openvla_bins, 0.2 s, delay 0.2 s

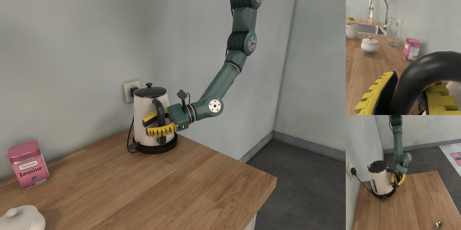R -85 40 643, -93 30 -23, -37 -73 57, 20. Base. Camera 422, -4 -92 -40

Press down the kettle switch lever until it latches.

128 129 128 127 130 128 172 128 128 128
